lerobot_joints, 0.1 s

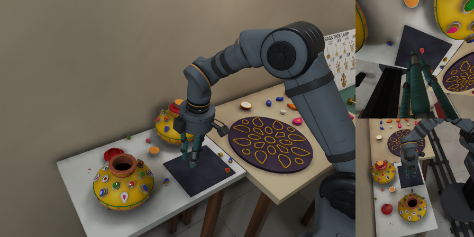R joints 62 -74 37 95 -17 56 -65, 523 -64 826, 0 -2 -100, 89 -46 1, 30. Torso joints 667. Base. Camera 69 353 1426, 64 -49 -59, -56 -82 7
{"j1.pos": 61.9, "j2.pos": -73.8, "j3.pos": 37.2, "j4.pos": 95.1, "j5.pos": -16.8, "j6.pos": 56.0, "j7.pos": -64.6, "grip.pos": 23, "t1.pos": 667.0, "forward.pos": 0.0, "left.pos": 0.0, "turn_left.pos": 0.0}

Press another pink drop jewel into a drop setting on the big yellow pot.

{"j1.pos": 62.3, "j2.pos": -70.3, "j3.pos": 41.0, "j4.pos": 92.6, "j5.pos": -14.5, "j6.pos": 53.9, "j7.pos": -68.9, "grip.pos": 23, "t1.pos": 667.1, "forward.pos": 0.0, "left.pos": -0.1, "turn_left.pos": 0.0}
